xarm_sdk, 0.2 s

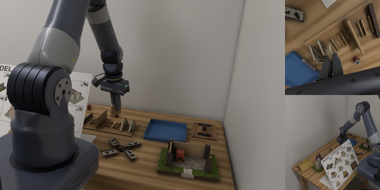R 501 5 922, 17 -3 -99, 20 98 0, 5. Base. Camera -396 -392 1305, 90 29 -32, 32 -94 6
arm.set_servo_cartesian([500.9, 5.1, 922.2, 179.9, 9.8, 168.4])
arm.set_gripper_position(39)
base.move(0.0, 0.0, 0.0)

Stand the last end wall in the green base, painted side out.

arm.set_servo_cartesian([492.4, -18.8, 924.7, 180.0, 9.8, 158.9])
arm.set_gripper_position(0)
base.move(0.2, 0.2, 0.0)
